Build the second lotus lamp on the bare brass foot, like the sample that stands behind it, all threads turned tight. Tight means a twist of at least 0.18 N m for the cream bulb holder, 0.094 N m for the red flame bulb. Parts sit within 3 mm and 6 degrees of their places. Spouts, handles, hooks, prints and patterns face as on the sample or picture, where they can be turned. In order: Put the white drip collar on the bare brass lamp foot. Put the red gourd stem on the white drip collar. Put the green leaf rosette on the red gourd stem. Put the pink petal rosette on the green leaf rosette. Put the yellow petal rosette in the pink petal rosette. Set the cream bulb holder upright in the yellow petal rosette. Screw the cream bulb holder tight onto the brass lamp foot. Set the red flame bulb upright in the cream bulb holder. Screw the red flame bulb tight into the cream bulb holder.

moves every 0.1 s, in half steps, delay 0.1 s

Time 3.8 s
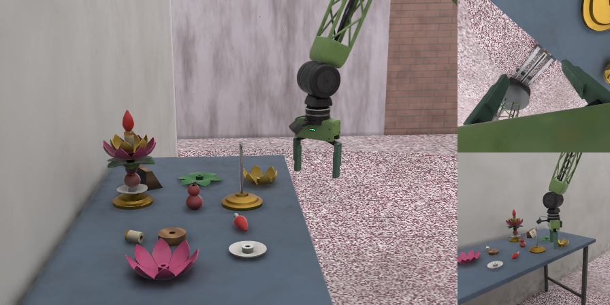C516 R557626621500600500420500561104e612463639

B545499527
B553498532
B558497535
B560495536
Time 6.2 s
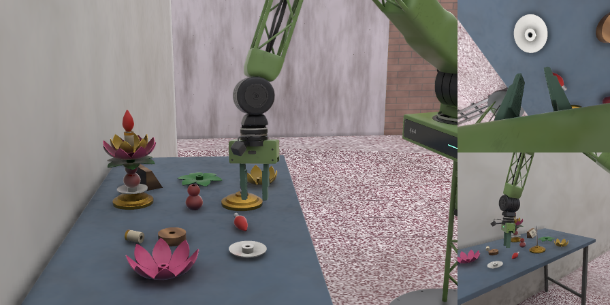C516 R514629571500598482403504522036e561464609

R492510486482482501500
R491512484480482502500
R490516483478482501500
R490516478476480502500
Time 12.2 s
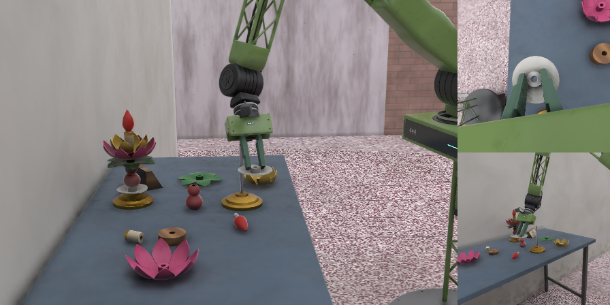C516 R516615595512580442402499479025e552459641

R482444582
R483448583
R483452583
R482458584
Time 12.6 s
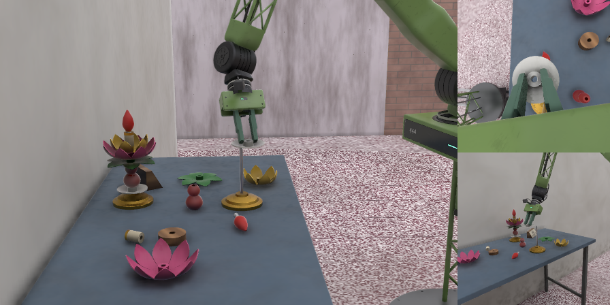C516 R512603613512580442402499479025e558451656

R483466579
R485480566
R490494550
R493504532
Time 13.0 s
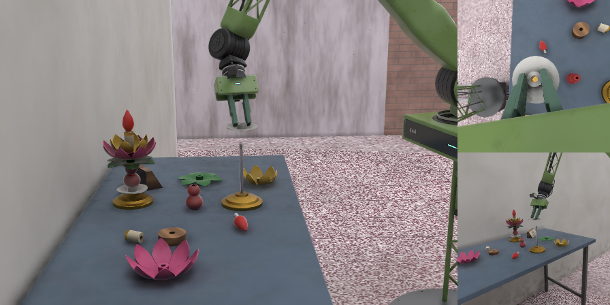C516 R509596629512580442402499479025e561446668

R496506516
R500504507
R501502502500502500500
hold
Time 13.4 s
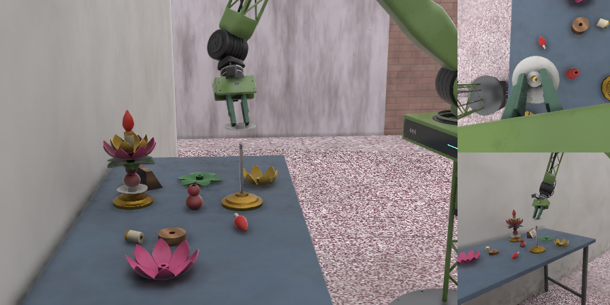C516 R508597632512580442402500479025e560447671

hold
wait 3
R500506500
R500516500
R502528499
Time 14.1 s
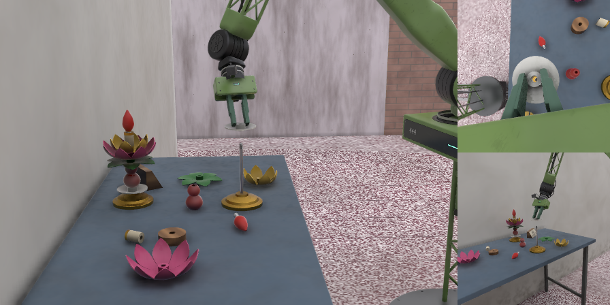C516 R508598632512580442402499480025e560447671

R502536499
R501538497
R499538498
R500542500
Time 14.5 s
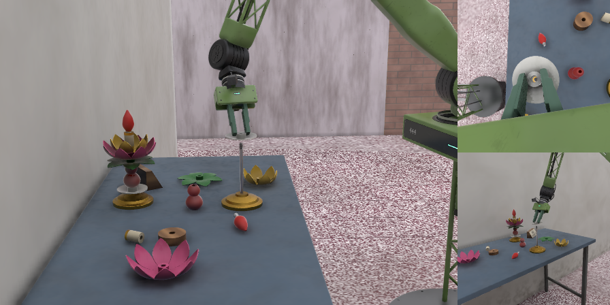C516 R509605632512580442402500480025e555452671

R501550502
R500562500
R500568500
R500572500
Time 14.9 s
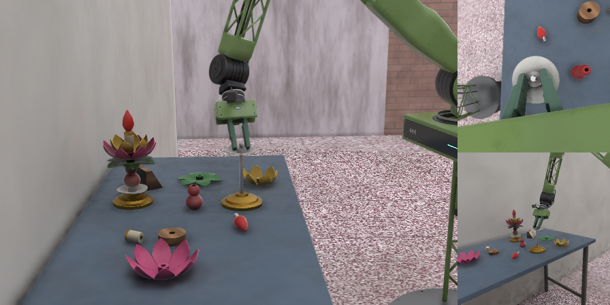C516 R509616632512580442402500480025e548459670

R500574500
R500572500
R500570500
R500558500
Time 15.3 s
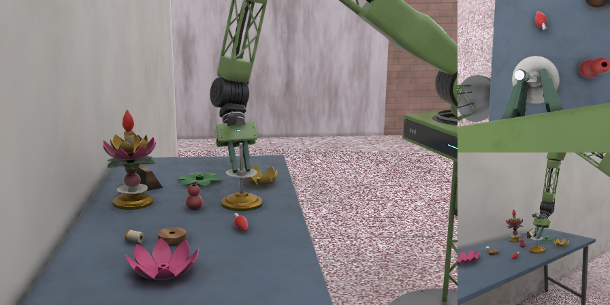C516 R509632632512580441402500480025e537471670

R500544500
R501526502
R501514502
R500504500
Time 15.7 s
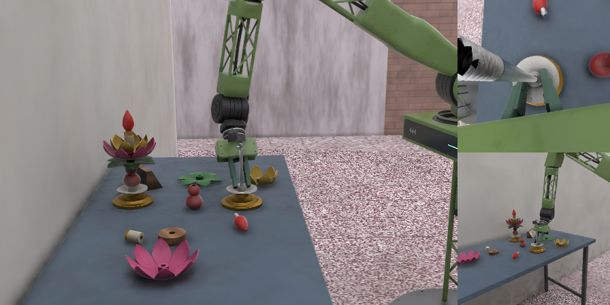C516 R509642632512580442402500480025e531479670

hold
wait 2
R500500500500500500511
hold
hold
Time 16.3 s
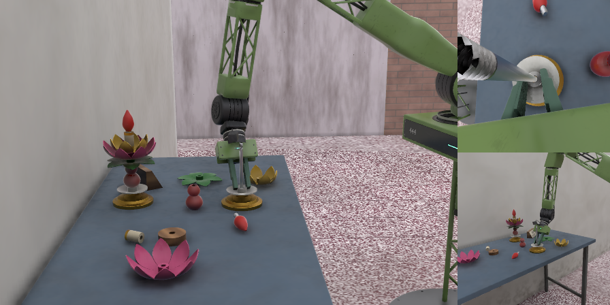C516 R509642632512580442402500480025e531480670

hold
R499498503
R499492505
R498482513
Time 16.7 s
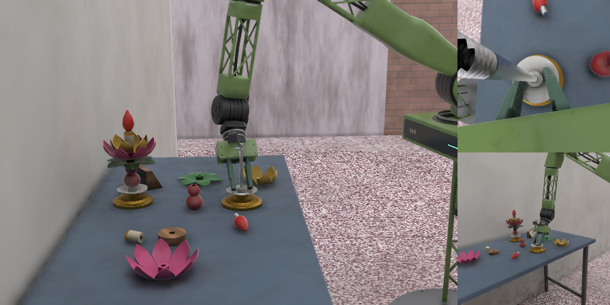C516 R509642632512580442402500480036e531480670

R496472521
R492460530504500500500
R487450538510500501500
R479442540518500503510
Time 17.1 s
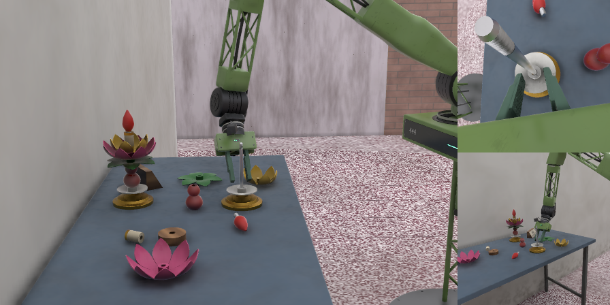C516 R508636636512581443402500480036e535475673

R466440538526500506500
R451446524532500507500
R440460504535500508500
R429482481536500507500
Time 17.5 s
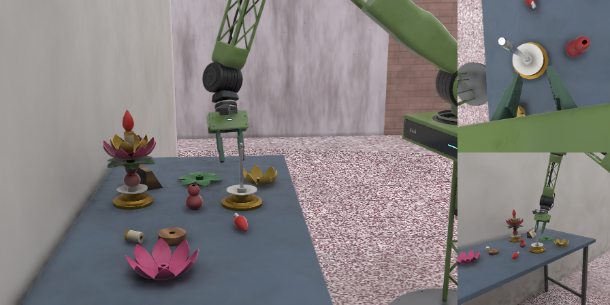C516 R501624644509590458402500480046e545462672

R425502458536500507500
R426520448535500508500
R435530447533500509500
R447536452527500507500
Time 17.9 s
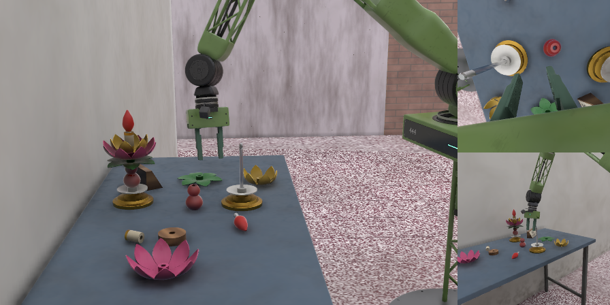C516 R485623637504598482402501480046e545464657

R461538460522500506500
R474532471514500504500
R486522483508500502500
R493512492
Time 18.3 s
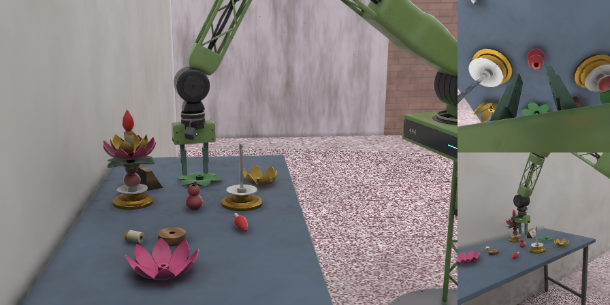C516 R476630629501600499402500480046e540472644

hold
hold
hold
hold
R500508500
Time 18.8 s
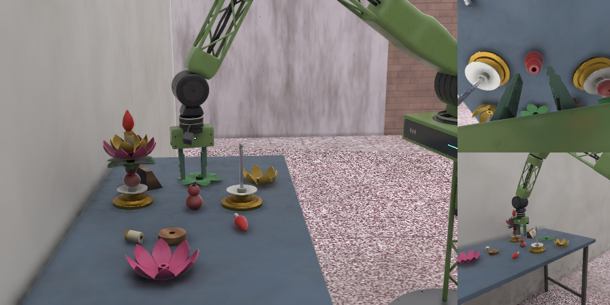C516 R475632628500600500402500480046e539473643

R500516500
R500530500
R501540502
R500540500
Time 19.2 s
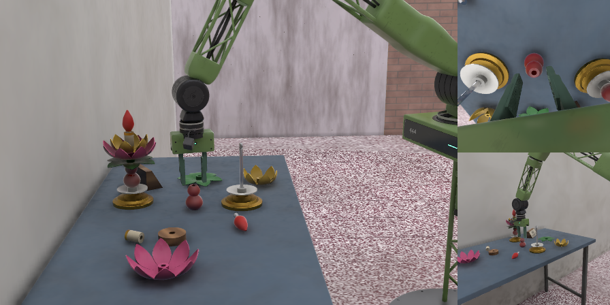C516 R475636628500600500402500480046e538476643

R500534500
R500522500
R500512500
R500502500
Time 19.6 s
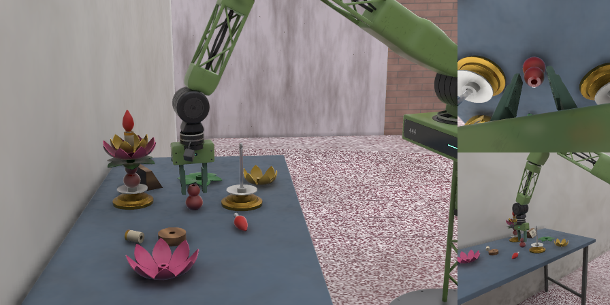C516 R475643628500600500402500480046e534481642

hold
R498500501500498500484
hold
R500500500
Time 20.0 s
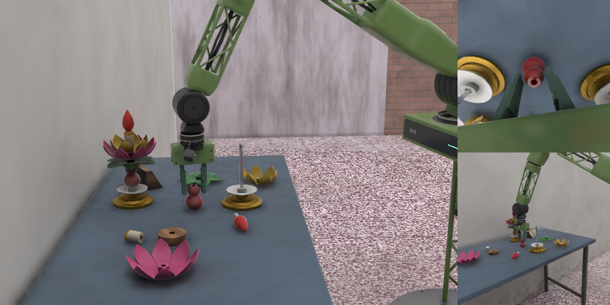C516 R475643628500600500402500479038e534481642

hold
hold
R500500500500500500494
hold
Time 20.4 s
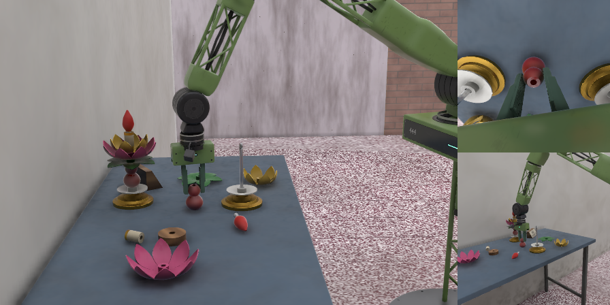C516 R475643628500600500402500479034e534481642

hold
R500490500500502500500
R500478500500506500500
R504456500500518500500
R508434502500532500500
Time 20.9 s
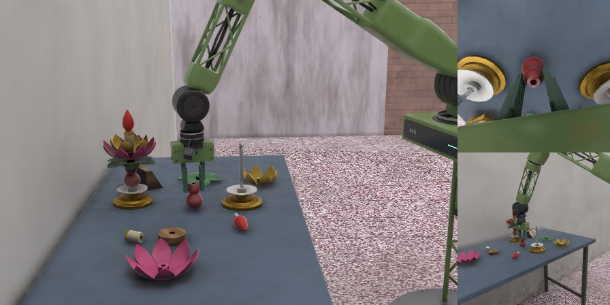C516 R475641628500600500402500481034e535480642

R519414505500544500500
R527404507500552500500
R540402509500556500500
R548406511499556498500
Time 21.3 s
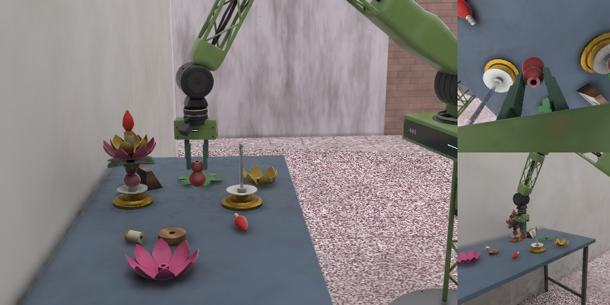C516 R479624629500600500401500512034e545466644

R558412513499556498500
R566418515500556500500
R572428516502556499500
R572442516501554497500
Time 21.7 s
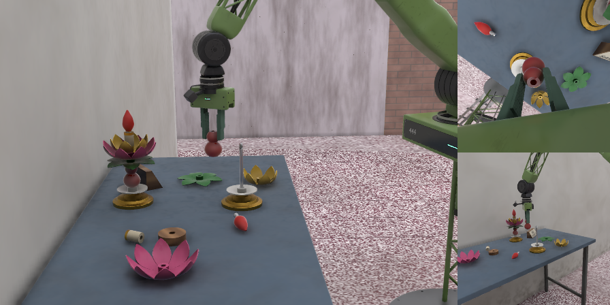C516 R491604632499600500415500552034e561449648

R564464514499546498500
R554482513500536500500
R535496508500522500500
R521504504
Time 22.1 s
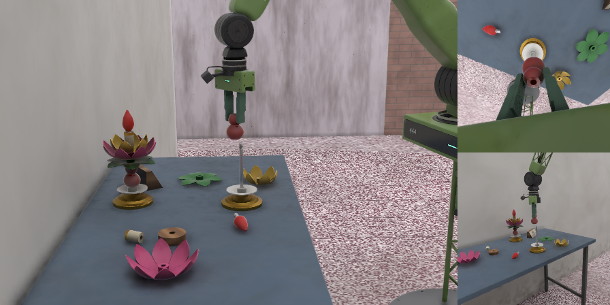C516 R505595635499600500438500578034e573439651

R508504502499502498500
hold
hold
hold
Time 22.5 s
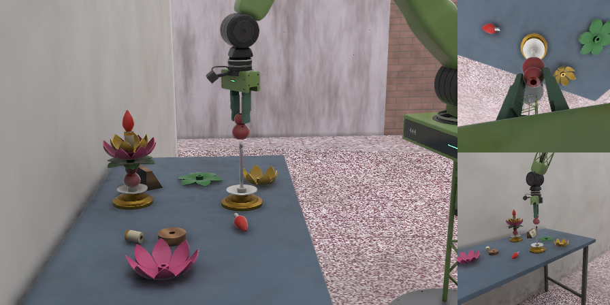C516 R508596635500600499441501581034e573438651

R500506500
R500510500
R500518500
R500526500
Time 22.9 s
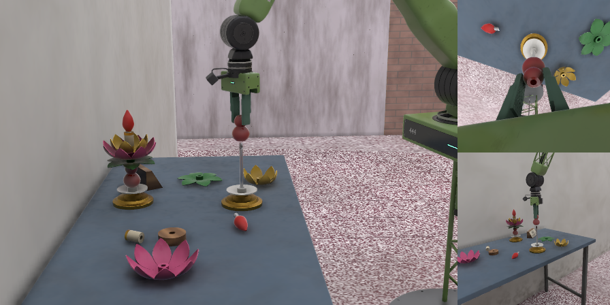C516 R508597635500600499441501581034e573439651

R500542500
R500554500
R498566501
R498576501
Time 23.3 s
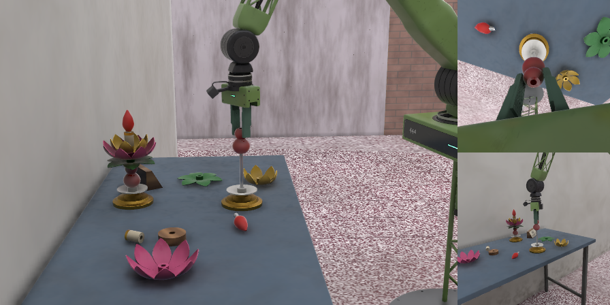C516 R508608635500600499441501581034e567444649

R500580500
R502578499
R502566499
R500552500
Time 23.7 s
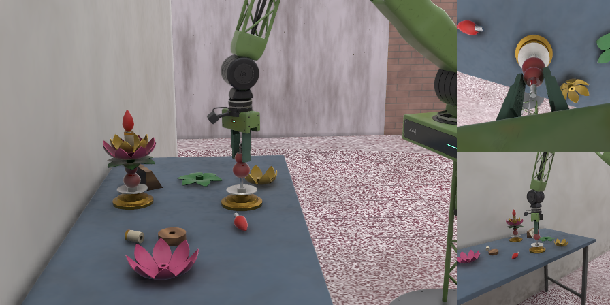C516 R508625635500600499441501581034e555455647

R500532500
R500516500
R500504500
hold
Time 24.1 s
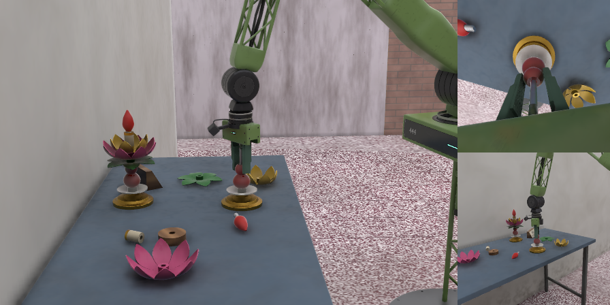C516 R508631635500600499441501581034e550460646

hold
R500500500500500500512
hold
hold
hold
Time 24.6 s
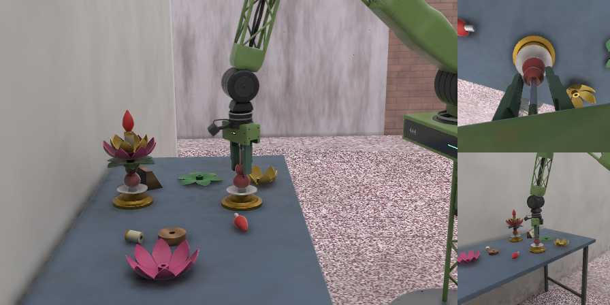C516 R508631635500600499441501581047e550460645

R500496500
R500490500
R500478500
R500464500
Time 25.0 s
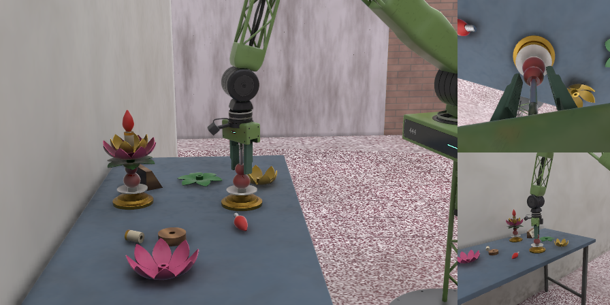C516 R508630635500600499441501581046e551460646

R500454500
R500452500
R498450501
R499446503
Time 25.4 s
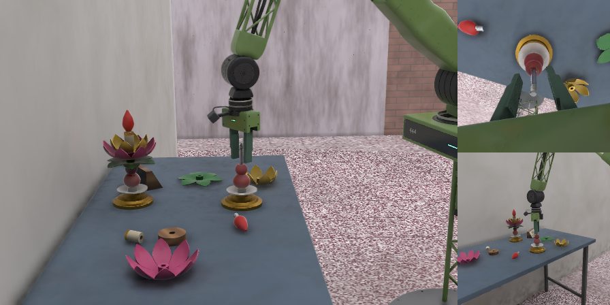C516 R508621635500600499441501581046e557453647

R497442506500504500500
R492438514500508500500
R484442528500510500500
R473456546500512500500
